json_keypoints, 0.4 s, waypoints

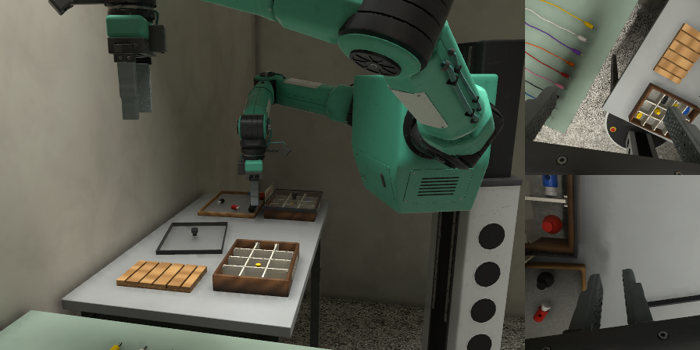R 411 -202 69, -1 1 -100, 7 100 1, 21. L 622 342 374, 0 0 -100, 0 -100 0, 110. Camera 508 1000 419, -10 -97 -22, -99 10 -1
{"right": {"points": [412.1, -203.3, 189.4, 409.8, -223.0, 69.3, 412.9, -181.9, 69.5]}, "left": {"points": [622.7, 342.3, 494.2, 622.4, 277.2, 374.2, 622.4, 407.2, 374.1]}}

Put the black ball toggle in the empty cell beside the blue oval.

{"right": {"points": [412.5, -285.9, 176.8, 412.2, -306.7, 56.9, 413.2, -265.5, 56.8]}, "left": {"points": [622.6, 341.9, 494.3, 622.4, 276.9, 374.3, 622.3, 406.9, 374.3]}}
